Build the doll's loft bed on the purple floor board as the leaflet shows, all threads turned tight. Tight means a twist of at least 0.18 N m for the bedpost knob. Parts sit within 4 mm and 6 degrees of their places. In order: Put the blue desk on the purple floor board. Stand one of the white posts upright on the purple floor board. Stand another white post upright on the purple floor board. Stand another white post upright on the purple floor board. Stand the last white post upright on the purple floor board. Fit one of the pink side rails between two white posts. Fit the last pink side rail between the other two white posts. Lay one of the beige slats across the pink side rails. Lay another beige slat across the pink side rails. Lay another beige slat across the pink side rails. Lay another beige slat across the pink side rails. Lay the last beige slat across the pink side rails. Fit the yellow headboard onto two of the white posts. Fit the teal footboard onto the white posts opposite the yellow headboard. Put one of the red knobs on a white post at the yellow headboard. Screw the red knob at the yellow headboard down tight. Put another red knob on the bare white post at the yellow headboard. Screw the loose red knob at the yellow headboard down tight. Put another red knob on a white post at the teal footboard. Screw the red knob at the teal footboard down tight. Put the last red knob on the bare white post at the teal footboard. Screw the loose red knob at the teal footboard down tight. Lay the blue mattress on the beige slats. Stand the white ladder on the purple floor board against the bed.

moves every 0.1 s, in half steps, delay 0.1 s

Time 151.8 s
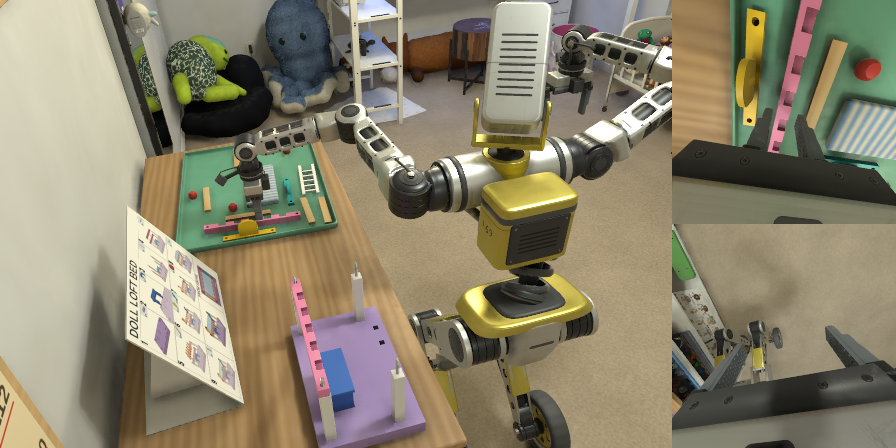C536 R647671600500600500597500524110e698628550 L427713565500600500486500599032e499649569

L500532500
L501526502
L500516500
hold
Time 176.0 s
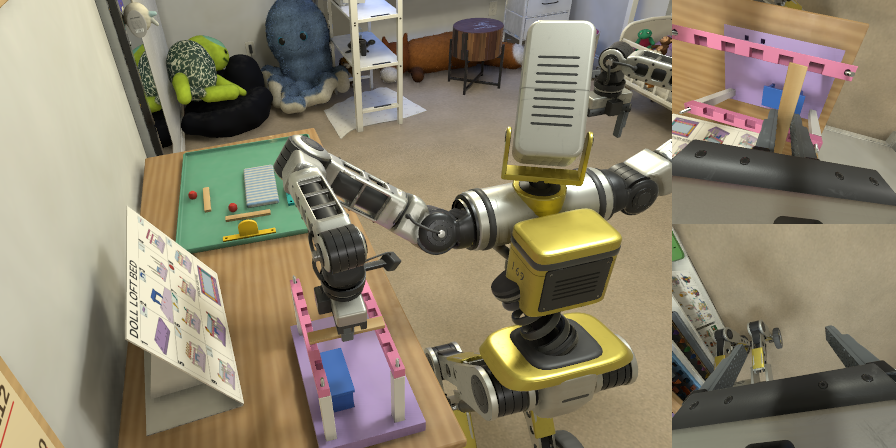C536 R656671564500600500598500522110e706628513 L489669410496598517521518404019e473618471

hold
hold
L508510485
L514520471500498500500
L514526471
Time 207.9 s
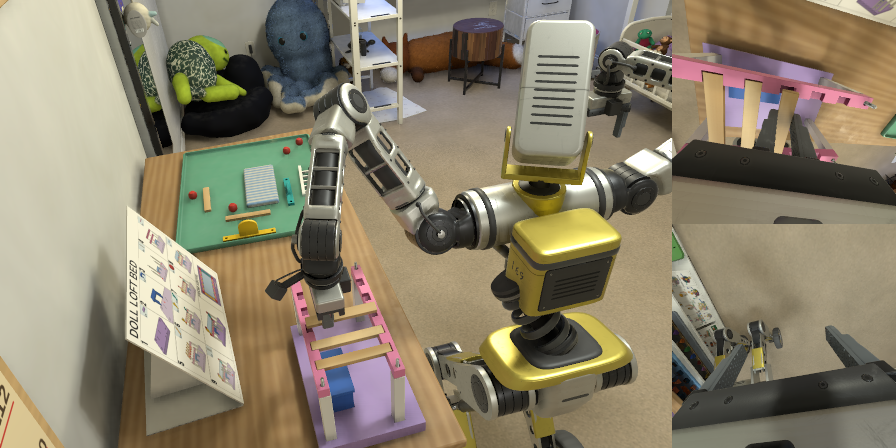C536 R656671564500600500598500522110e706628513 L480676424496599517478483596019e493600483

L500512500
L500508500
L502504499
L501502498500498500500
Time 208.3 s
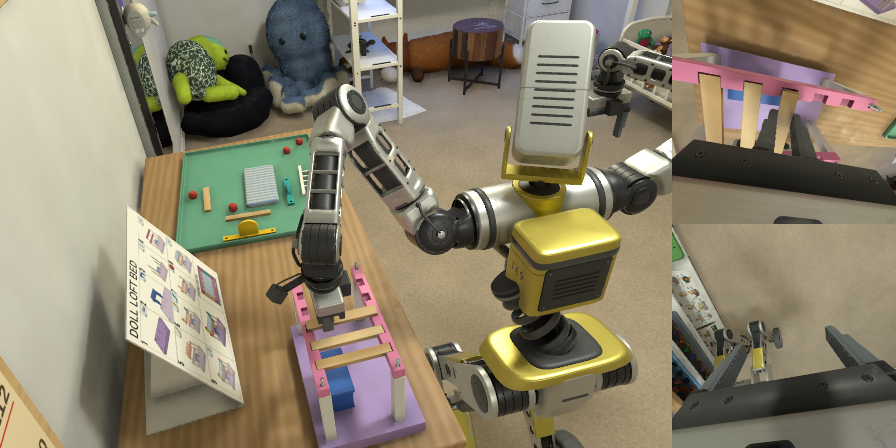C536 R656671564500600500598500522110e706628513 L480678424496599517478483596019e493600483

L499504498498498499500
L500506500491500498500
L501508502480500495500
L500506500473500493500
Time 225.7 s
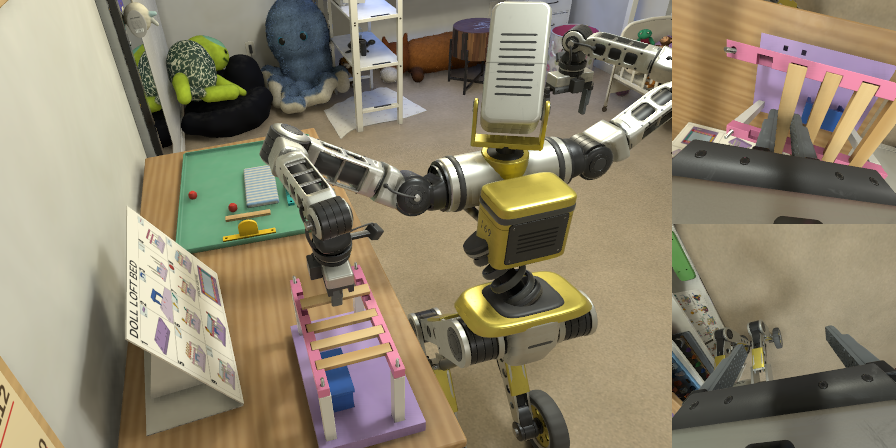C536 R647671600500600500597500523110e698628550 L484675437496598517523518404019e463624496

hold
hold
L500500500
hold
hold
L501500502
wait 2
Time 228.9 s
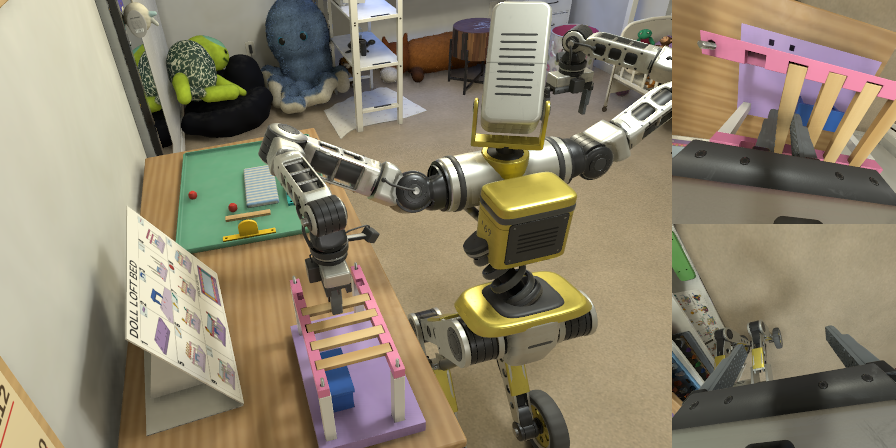C536 R647671600500600500597500523110e698628550 L484681436500600500523500403019e460628505

hold
hold
L500498500
L499488502
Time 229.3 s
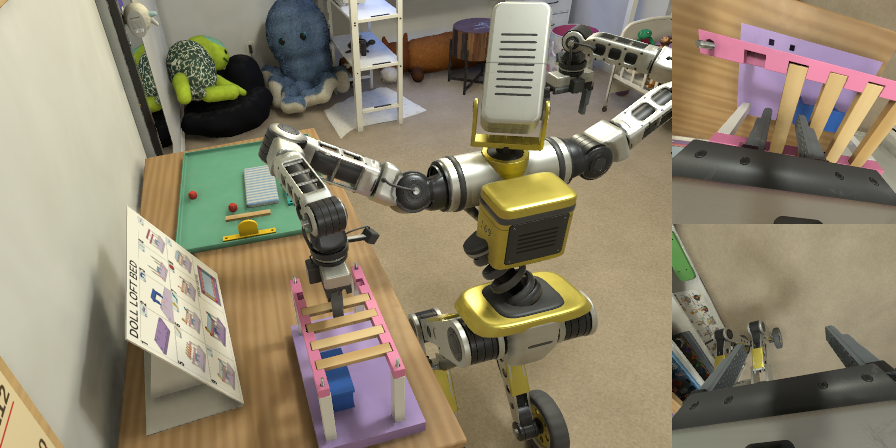C536 R647671600500600500597500523110e698628550 L484681436500600500523500403034e460628505

L497468505500504500500
L488458524500516500500
L474464554500534500500
L461472580500552500500
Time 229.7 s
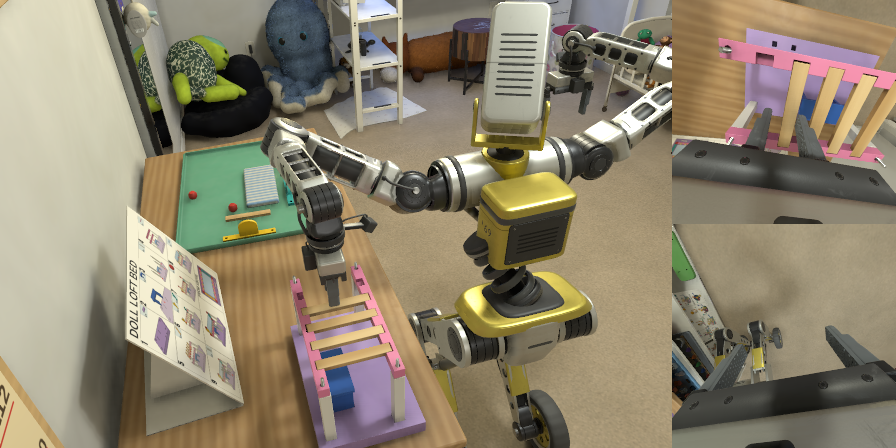C536 R647671600500600500597500523110e698628550 L482675440500600500514500401034e461626508

L454478597500566500500
L450490606502572499500
L447506610502572499500
L447520610502572499500
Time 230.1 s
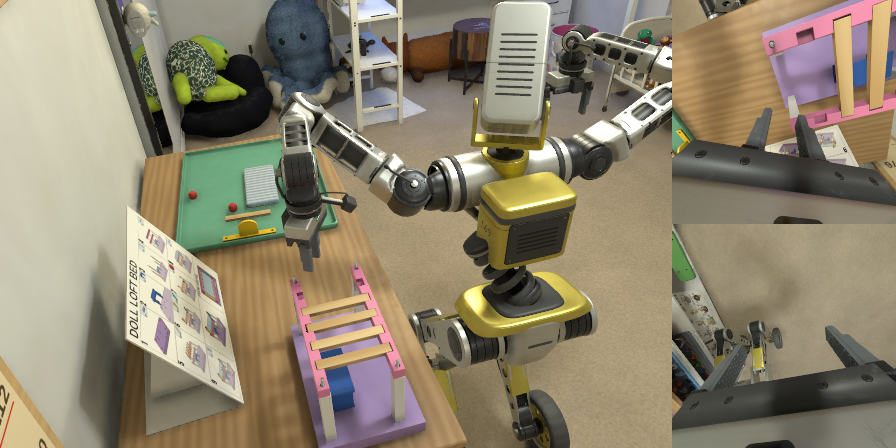C536 R647671600500600500597500523110e698628550 L471671462500600500465500406034e470623531

L447530610500572500500
L447534610501572502500
L447536610502572501500
L446536608502572499500
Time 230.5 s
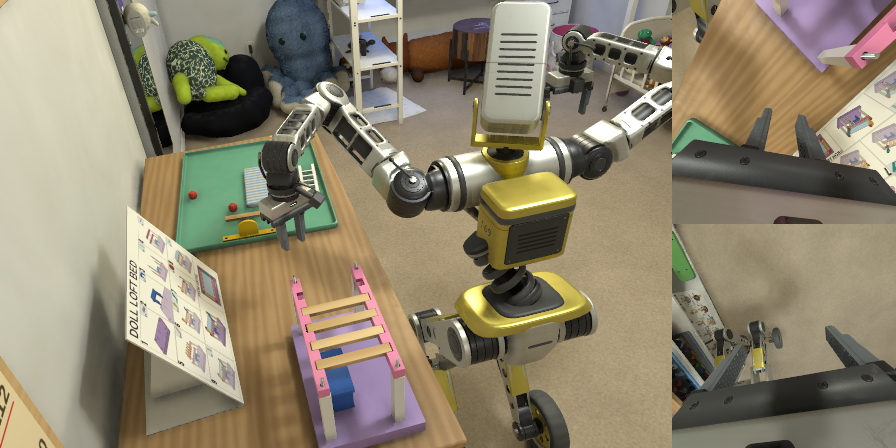C536 R647671600500600500597500523110e698628550 L460678486500600499421500439034e484626552

L446536608502572499500e556510542
L447534610502572501500e551508533
L445534610502572501500e541510527
L445534610502572501500
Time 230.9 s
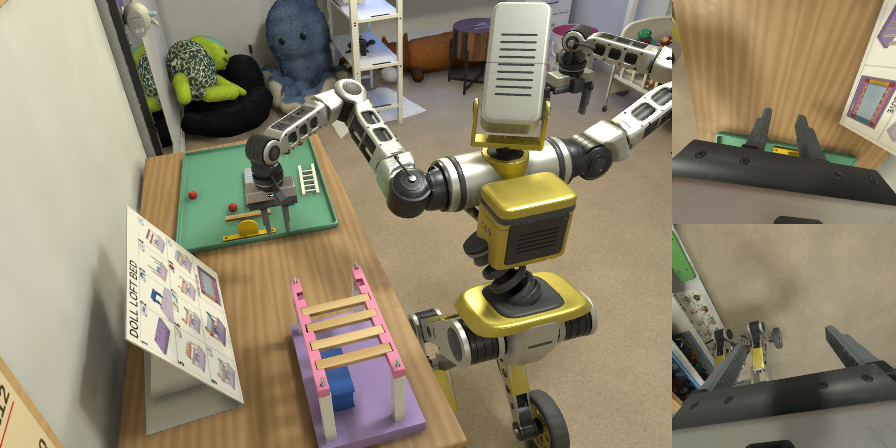C536 R647671600500600500597500523110e698628550 L448686510501600499401501490034e496630562

L444534608502572501500
L445534610502572501500
L445534610502572501500
L445534610502572501500
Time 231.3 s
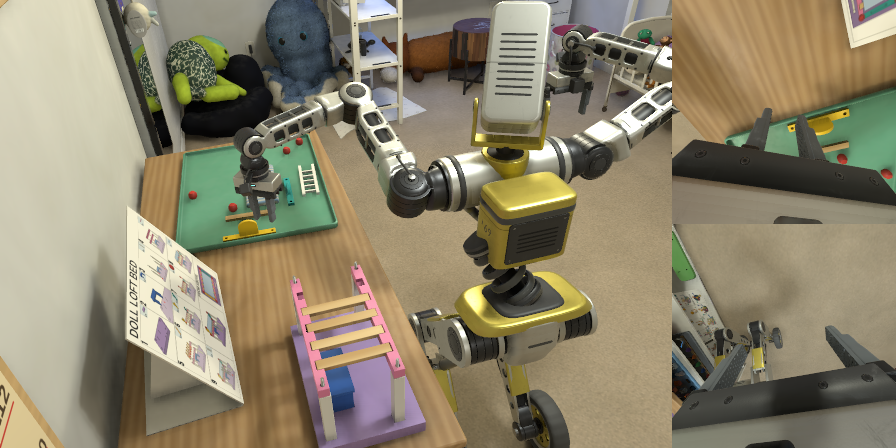C536 R647671600500600500597500523110e698628550 L437694534501600499410501544034e501634566

L444534608502572501500
L444536608502572501500
L444540608502570501500
L449542596502564501500
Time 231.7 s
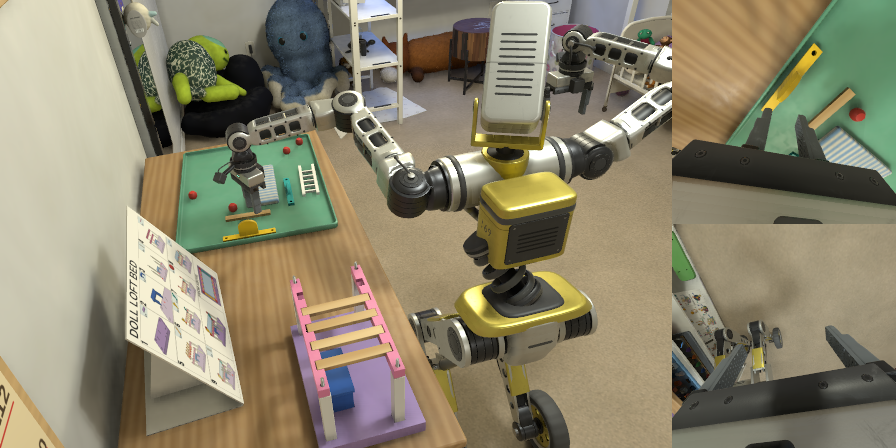C536 R647671600500600500597500523110e698628550 L427701555501600499441502581034e497639567

L458542577503552503500
L468536555503536503500
L477530536502522501500
L485524519502512501500
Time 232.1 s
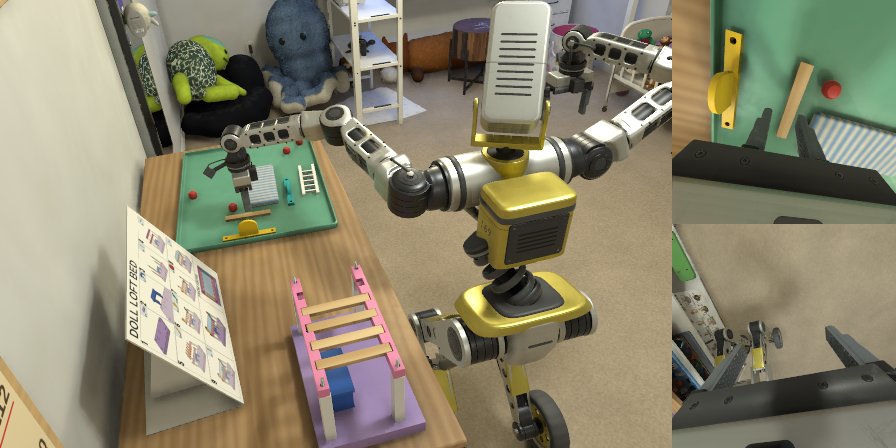C536 R647671600500600500597500523110e698628550 L418711574500600499479501598034e489647565

L492516509502506501500
L497506503
hold
hold
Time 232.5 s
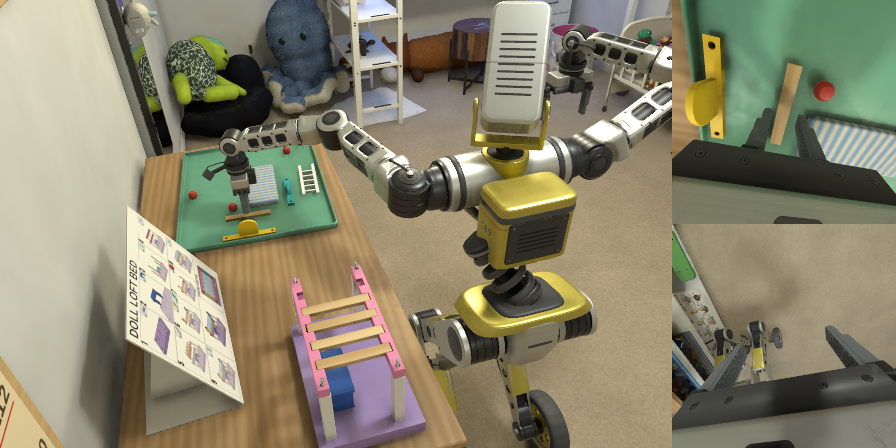C536 R647671600500600500597500523110e698628550 L416714575500600500484500599034e487650564

hold
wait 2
L500512500
L500522500
L499526498
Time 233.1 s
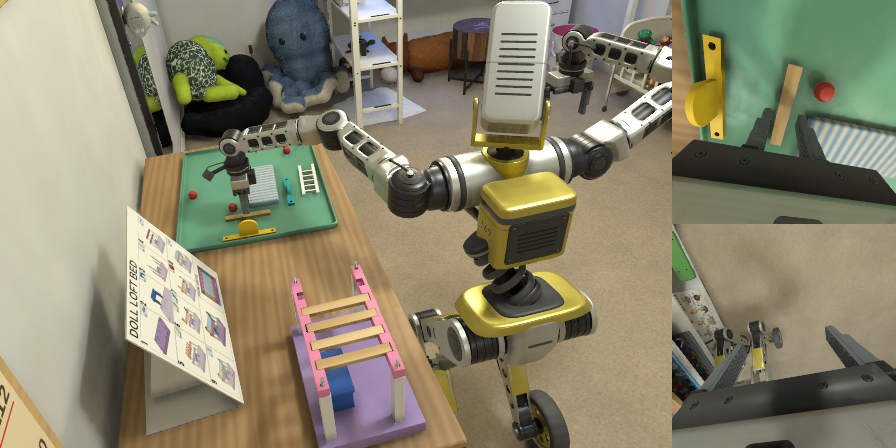C536 R647671600500600500597500523110e698628550 L416715575500600500483500599034e487650564

L500524500
L500520500
L500514500
hold
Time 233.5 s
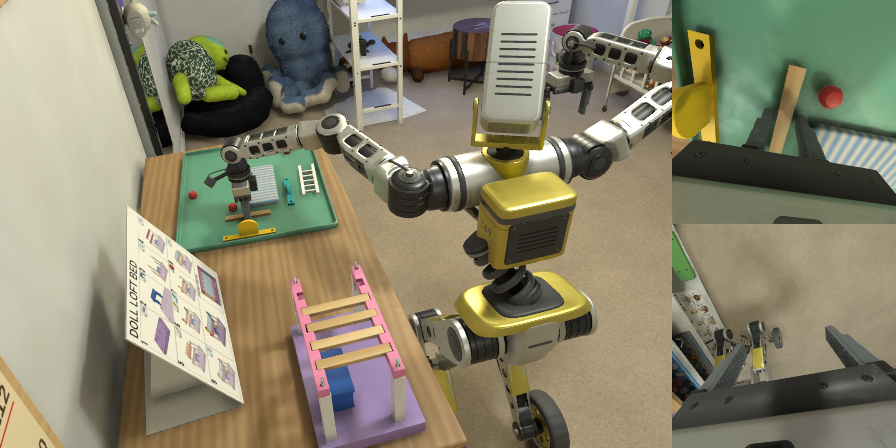C536 R647671600500600500597500523110e698628550 L416721575500600500483500599034e487653564

hold
hold
L500500500498500501466
hold
hold
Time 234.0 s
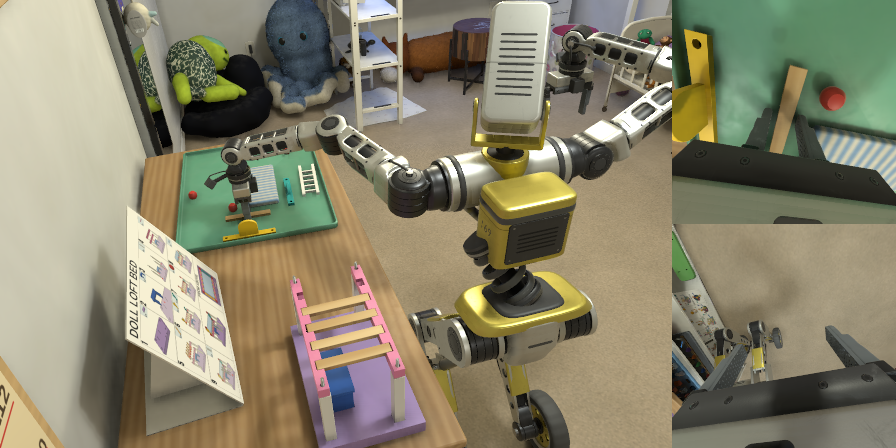C536 R647671600500600500597500523110e698628550 L416721575500600500483500599022e486654564

hold
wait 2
L500478500
L501456496
L511442480502500499500
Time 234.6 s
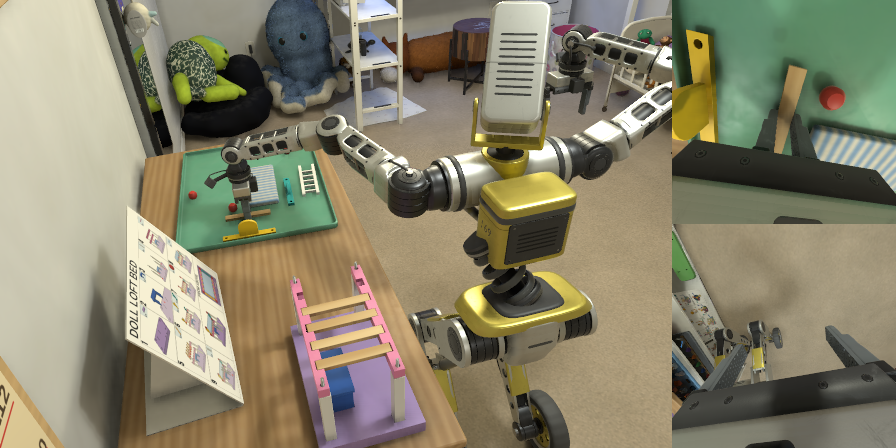C536 R647671600500600500597500523110e698628550 L416720575500600499483501599019e487653564

L522438460
L535440434502500499500
L543448412502498501500e543438504
L550456402504498501500
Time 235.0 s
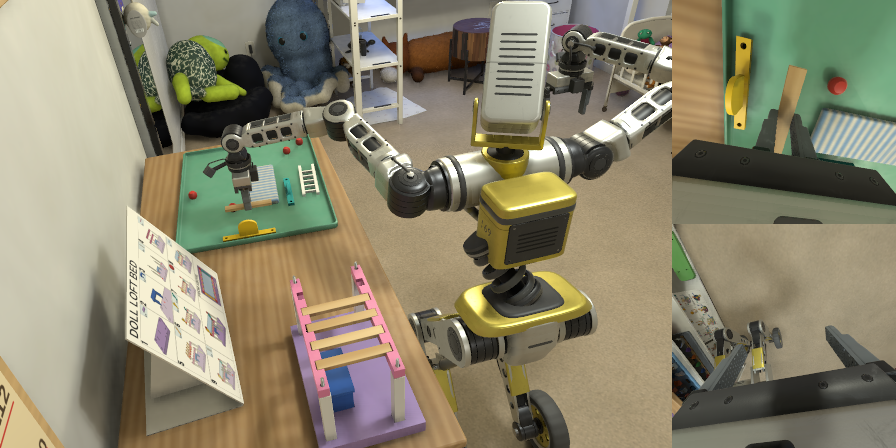C536 R647671600500600500597500523110e698628550 L421707566500600501483499599019e493643566

L551460397
L551464397502498499500
L553466397502498499500
L553466397502498499500
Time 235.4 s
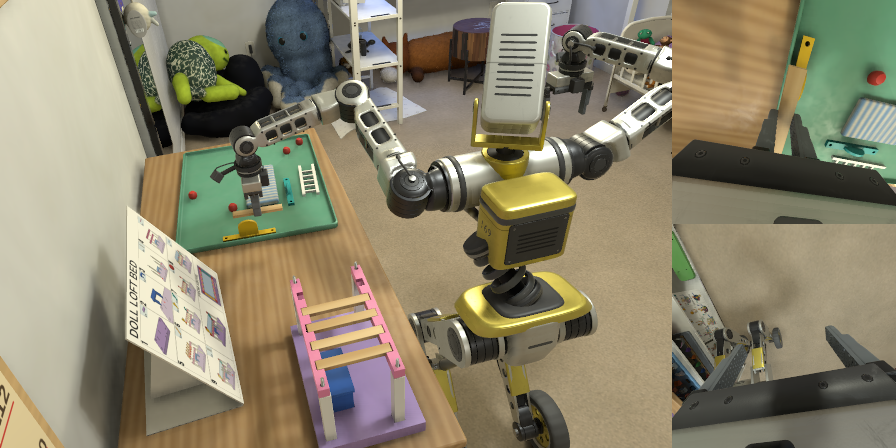C536 R647671600500600500597500523110e698628550 L432697544498600504482495598019e500631565

L551466397502498499500
L551466395504500499500
L551466395504500501500
L551466395502498501500
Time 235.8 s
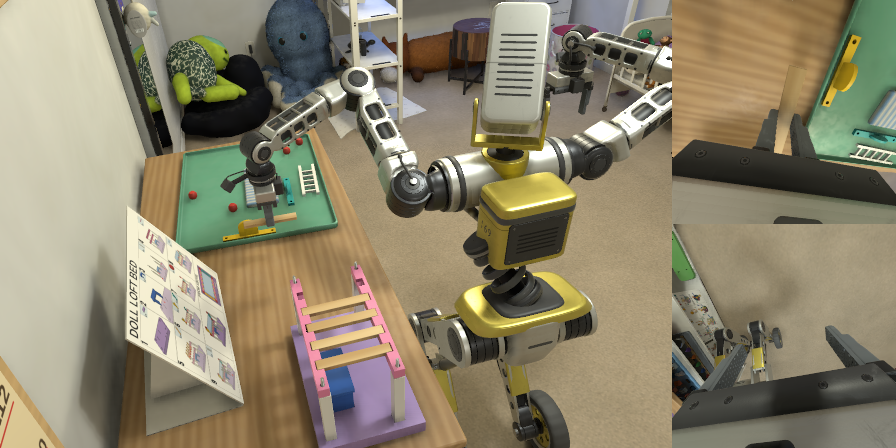C536 R647671600500600500597500523110e698628550 L443690522498600507481492598019e502621560

L551466395502498499500
L551466395502498499500
L551466395502498499500e482454441
L551466395502498499500e480454433
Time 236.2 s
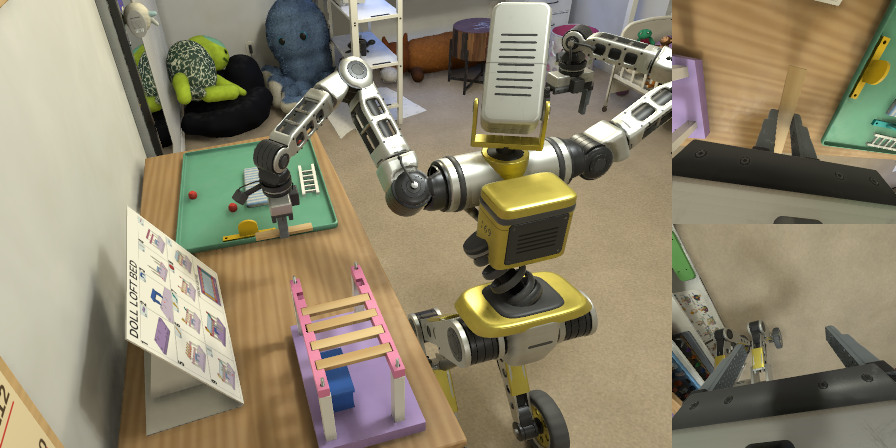C536 R647671600500600500597500523110e698628550 L455682499497599511480489597019e499611550

L550466394502498499500
L552466393502500499500
L552466393502500499500
L552470393502498499500
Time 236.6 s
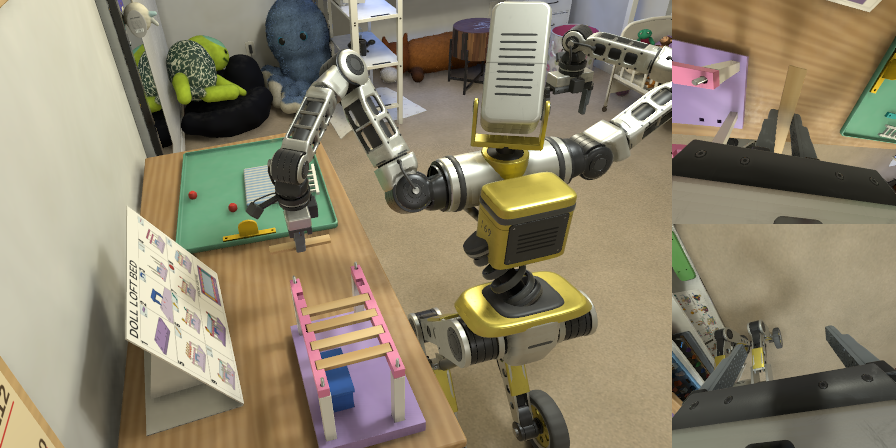C536 R647671600500600500597500523110e698628550 L467675477496599514479485597019e495601534

L551478395502498499500e481482414
L544494408e461502426
L534510425499498498500e449518440
L523522450e450524456
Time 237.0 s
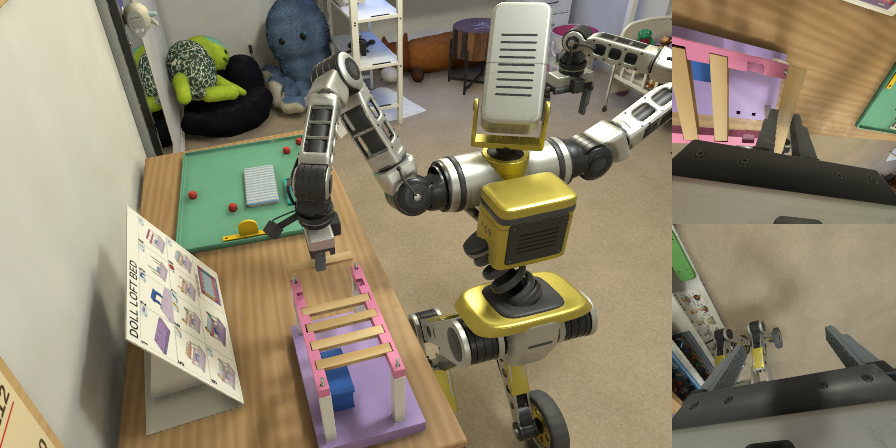C536 R648671600500600500597500523110e698628550 L478671455496598517478483596019e490597515

L514524469500500500500e459524473
L506518484e471520486
L502510493e480516495
L501504498
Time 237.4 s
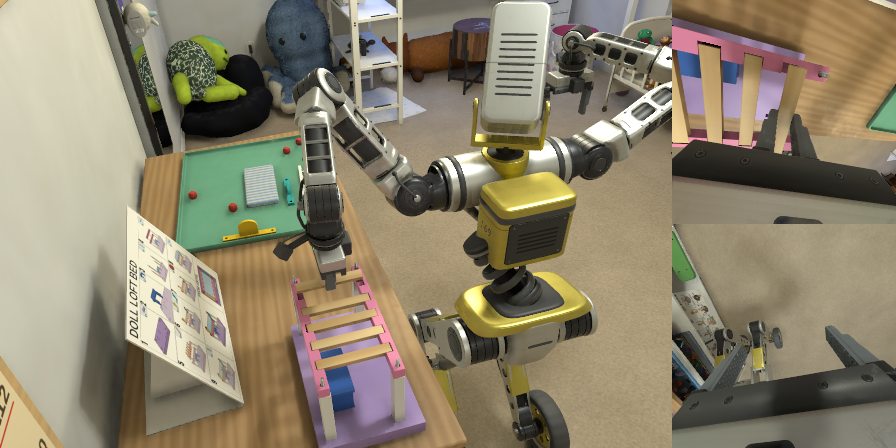C536 R647671600500600500597500523110e698628550 L481675448496598517477482596019e481602508

hold
hold
hold
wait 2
L500508500498500501500e492506502
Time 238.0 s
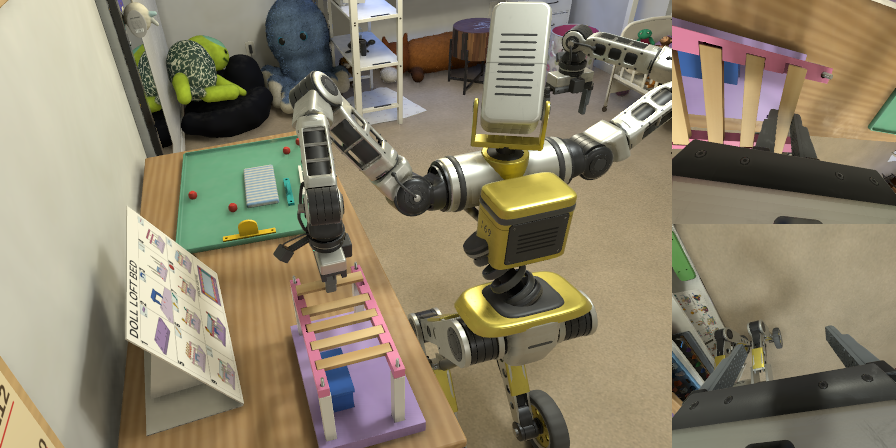C536 R647671600500600500597500523110e698628550 L481676448496598517477483596019e480603508

L502514499e484514503
L502512499500498500500e482516501
L502508499e485514500
L499504498e491508498
